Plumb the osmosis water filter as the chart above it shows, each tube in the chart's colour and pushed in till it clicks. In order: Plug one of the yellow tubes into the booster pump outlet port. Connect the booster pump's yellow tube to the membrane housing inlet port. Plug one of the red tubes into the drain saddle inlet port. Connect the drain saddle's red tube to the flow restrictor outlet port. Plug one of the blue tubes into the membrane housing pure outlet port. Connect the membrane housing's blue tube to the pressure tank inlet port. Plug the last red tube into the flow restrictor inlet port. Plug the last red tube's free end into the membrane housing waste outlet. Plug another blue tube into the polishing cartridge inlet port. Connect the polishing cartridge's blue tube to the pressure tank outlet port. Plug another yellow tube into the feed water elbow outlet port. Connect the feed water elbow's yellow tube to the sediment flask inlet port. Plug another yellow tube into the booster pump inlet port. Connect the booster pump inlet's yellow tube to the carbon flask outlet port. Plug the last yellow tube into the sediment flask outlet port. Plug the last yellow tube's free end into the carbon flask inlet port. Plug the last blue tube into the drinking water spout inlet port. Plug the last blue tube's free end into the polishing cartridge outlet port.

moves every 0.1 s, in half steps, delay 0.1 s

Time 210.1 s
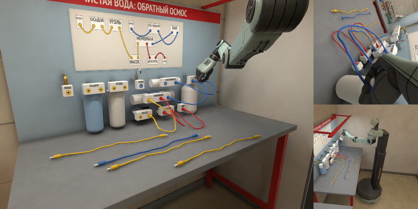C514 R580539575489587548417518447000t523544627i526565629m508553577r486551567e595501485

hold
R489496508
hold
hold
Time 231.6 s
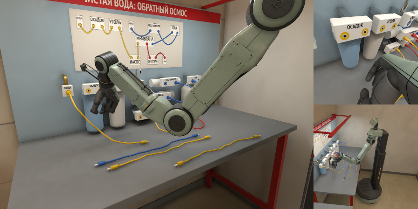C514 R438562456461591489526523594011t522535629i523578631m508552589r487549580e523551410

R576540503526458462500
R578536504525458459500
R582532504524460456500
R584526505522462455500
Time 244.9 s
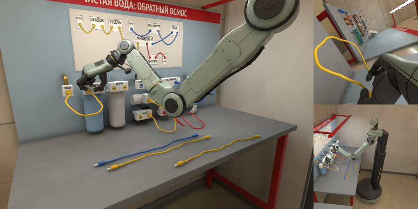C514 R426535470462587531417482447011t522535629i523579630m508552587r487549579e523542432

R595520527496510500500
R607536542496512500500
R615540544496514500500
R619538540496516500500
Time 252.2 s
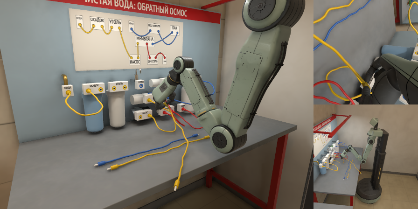C514 R510560492514564575412543480001t521541628i527569631m508554576r487552568e564567410

R420580518499478456500
R444588531502482458500
R458582543503488465500
R459562555502490476500
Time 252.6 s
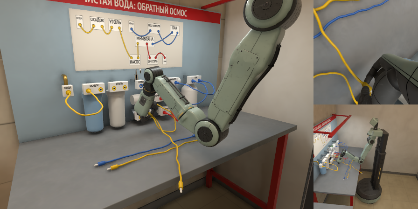C514 R493576495522558578435569467001t523541628i524568631m508554576r487552568e551563415

R460536560500492487500
R467514557
R478502540500500500500
R491500520
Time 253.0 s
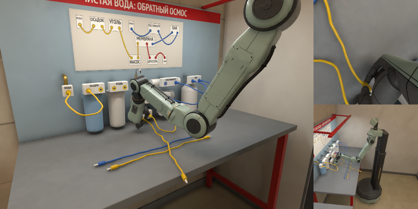C514 R484585508526554580446577466001t523541628i524568631m508554576r487552568e542558422

Rt501511495i502489493
Rt500507497i501493496r500500499
R502500501t500505498i501494497
Rt500506498
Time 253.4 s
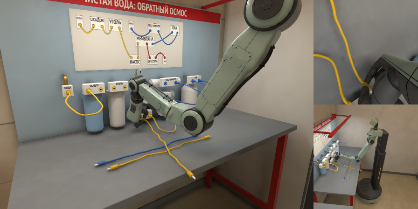C514 R483585510526554580446577466002t523540628i524568631m508554576r487552568e541556424

hold
hold
hold
hold
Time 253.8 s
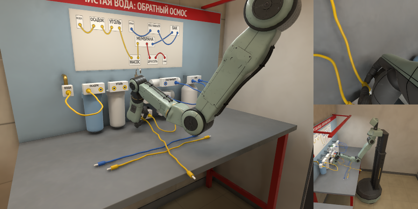C514 R483585510526554580446577466002t523540629i524568631m508554576r487552567e541556424

hold
R504502502
R506504506
R501504510
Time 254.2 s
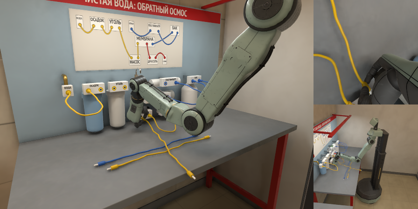C514 R483585510526554580446577466002t523540629i524568631m508554576r487552567e541557424

R496502511
hold
Rt499507497
Rt499509496i501492496
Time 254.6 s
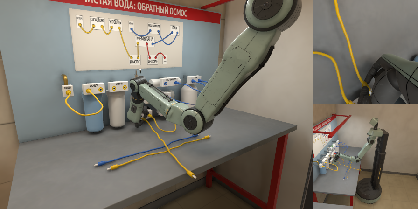C514 R483586512526554580446577466002t523540629i524568631m508554576r487552567e541556425

Rt500510495i502491495
Rt500512495i502489494
Rt500513494i502488493
R498498504t500514493i502487492
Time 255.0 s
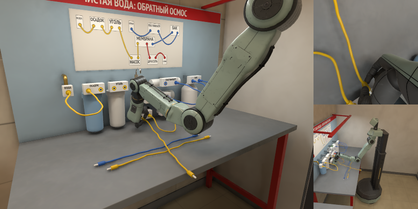C514 R483585512526554580446577466002t523540629i524568631m508554576r487552567e541556424

R497498505
R496498507
R494500511
R495500513
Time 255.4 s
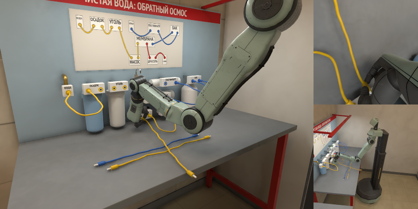C514 R483585512526554580446577466002t523540629i524568631m508554576r487552567e541556425

hold
hold
R497498505
hold
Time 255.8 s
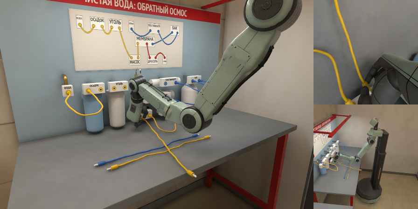C514 R482585513526554580446577466002t523540629i524568630m508554576r487552567e540555426

hold
R502500501
R504498493
R506498489t501513494i503488494
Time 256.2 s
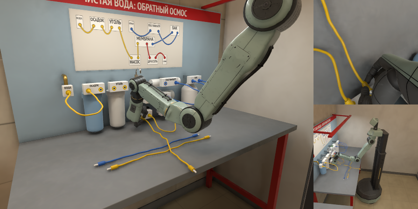C514 R482585514526554580446577466002t522540629i524568630m508554576r487552567e540555426

R505500491t501509496i502492496
R505502496t500506497i501494497
hold
hold
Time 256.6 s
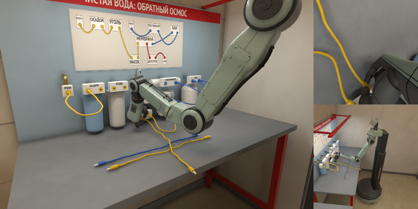C514 R483585512526554580446577466002t521540629i525568631m508554576r487552567e541556425

hold
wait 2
R502500501
hold
R502500501
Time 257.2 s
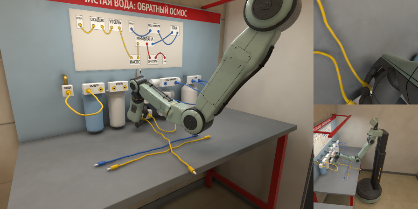C514 R483585512526554580446577466002t521540629i524568631m508554576r487552567e541556425

hold
hold
hold
R498500504
R496500507
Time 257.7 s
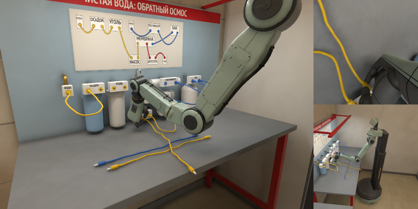C514 R484585512526554580446577466002t521540629i524568631m508554576r487552567e541556425

R496500507
R496500507
hold
hold
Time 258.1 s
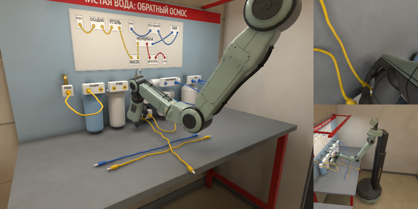C514 R483585514526554580446577466002t521540628i524568631m508554576r487552567e540555426

R499500502
hold
hold
R496496500t502508497i502493497
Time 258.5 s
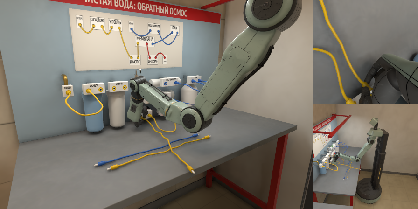C514 R483585514526554580446577466002t521540628i524568631m508554576r487552567e540555426

R492494498t502512495i502489494m500500501r500499501
R492494498t503519491i503483490r500499502
R494496499t503523487i504479486r500500501
R495496502t504526485i505477484
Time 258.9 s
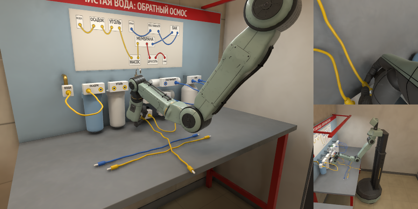C514 R482585513526554580446577466002t522540629i525568631m508554576r487551568e540555426

R494498503t503527483i504476482
R493496505m500500499
R491496509
R490496510
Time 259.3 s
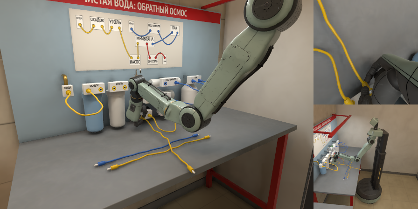C514 R482585514527554580446577466001t522541629i525568631m508554576r487552568e539554427

R487496511
R487496511
R487494511
hold
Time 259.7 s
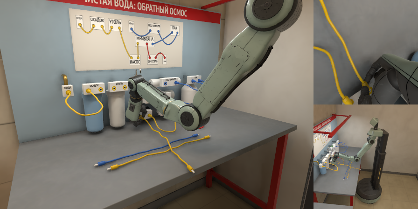C514 R481585515527554579446577466001t523541629i525568631m508554576r487552568e538554427

hold
R495498504t501517491i502484490
R500500500t500503499i500497499
R501500498t500499500i499500500
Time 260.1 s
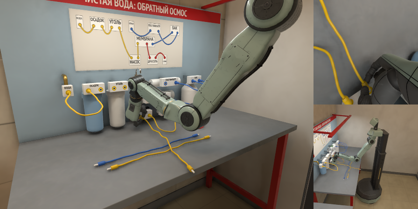C514 R481585515526554580446577466001t523541629i526568631m508554576r487552568e539554427

Ri499501500
R503500495496502498500t500499500i500501500
R507500492495506497500i500501500
R509502491496508495500t500496499i500504499
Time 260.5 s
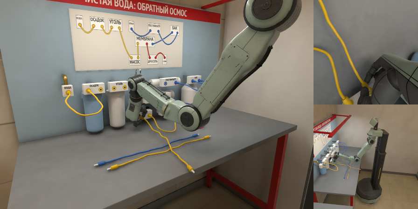C514 R481584514527555579446577465004t523539629i525570631m508554576r487552568e538554427

R512502491496506495500t500496499i499507499m500499506r500498505
R508500493496504498500i499505500m500499507r500497508
Rt500501500i499502500m500500507r500497508
Rt499502500m500500507r500499506
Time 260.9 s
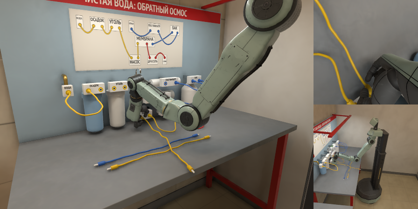C514 R483585512532556576446577465010t523535628i524576631m508553582r487549574e538554427

Rm500500506r500500504
Rm500499505
R500502500
R502502501i500498500r500500501
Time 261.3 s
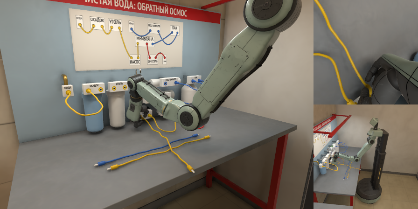C514 R483585512532557576446577465008t522537628i524576630m508552589r487549579e538553427

Rt500504500i500495500
hold
R500500500i500495500
Rt500502500i501495500
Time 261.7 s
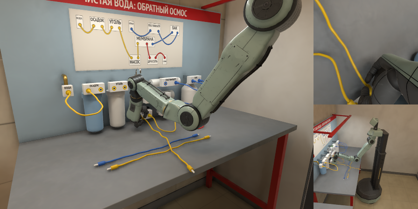C514 R483585512532557576446577465002t522540628i524571631m508552589r487549580e538554427

Rt500502500i501495500
Rt500503500i501495500
Rt500503499i500496498r500500499
Rt502511494i502489493m500500497r500500497
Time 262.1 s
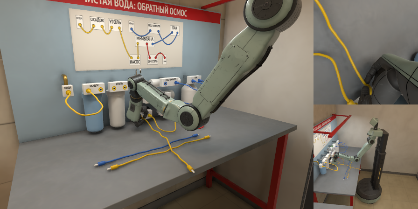C514 R483585512532557576446577465000t522542629i525567631m508552589r487549580e538554427

Rt503522488i504480486m500500496r500500496
Rt503524486i505477484
Rm500500496r500500497
R496498503t503520489i504481488m500500496r500500497
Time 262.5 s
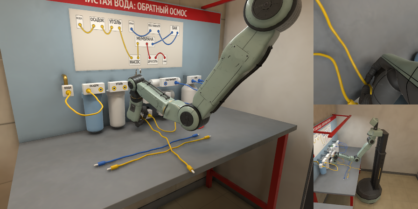C514 R484585512532557576446577465000t522544628i525565630m508552585r487549576e538554427

R493498508t502516492i503485491m500500496r500500497
R490496515t502514493i503486492m500500496r500500497
R485494519t502517491i503484490m500500496r500501497
R482494524t503520489i504482488m500500496r500501497
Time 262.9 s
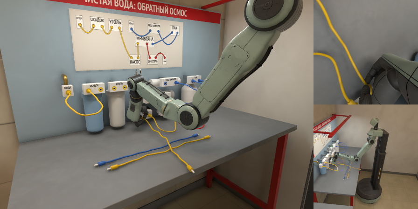C514 R483585513532557576447577465000t523543628i525565630m508552580r487549572e538553428

R481494526t503522488i505480487m500501497r500501497
R483496523t503524486i504477484r500501497
R482494524t503525486i505477484m500501499
Rm500501499r500502499
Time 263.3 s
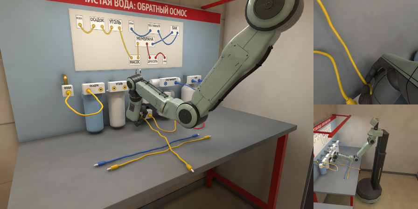C514 R483585514533557575447577465000t523544627i526565629m508553576r487550568e536552429

R491496513
R496498503
R499498502
hold
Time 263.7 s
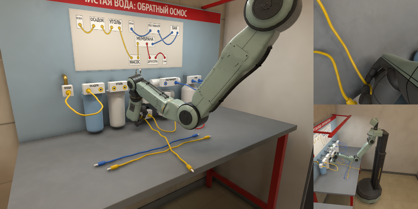C514 R483585514532557576446577465000t523544627i525565630m508554576r487552568e537553428

hold
R499500502i505477484
R500500500t502517490i503484489m500499503r500499502
Rt501503497i500500497m500498509r500497507
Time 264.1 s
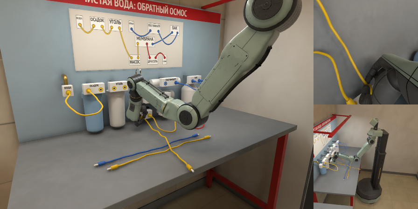C514 R483585514532557576446577465000t522544627i525565630m508554576r487552568e537553428

R500498496t500492502i498511501m500499508r500499508
R499490477t500491502i498513501m500499509r500499507
R496480457t500491502i498512501m499500507r500499506
R496476452t500496500i499504500
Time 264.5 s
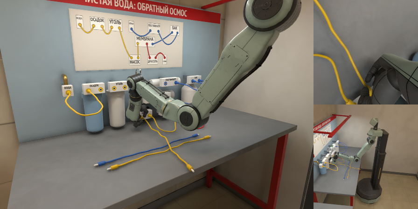C514 R482583509532557576446577465010t522536629i523578630m508552588r487549577e538554426

R499480461t500499500
R500490479t500501500i500498500
R498496495
R500500500
